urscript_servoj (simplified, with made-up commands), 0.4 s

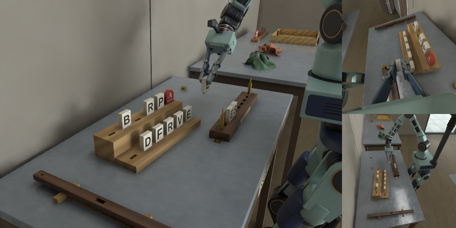R joints 49 37 26 118 35 54 40, 417 12 983, 4 74 -67, 100 -5 0, 15. Torso joints 412. Base. Camera 84 958 1292, 40 -82 -41, -89 -45 1
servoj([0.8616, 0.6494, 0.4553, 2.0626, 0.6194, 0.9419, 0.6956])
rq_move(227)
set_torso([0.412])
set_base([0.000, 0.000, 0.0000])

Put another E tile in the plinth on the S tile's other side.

servoj([1.0061, 0.6505, 0.3508, 2.0507, 0.4880, 1.0854, 0.5594])
rq_move(255)
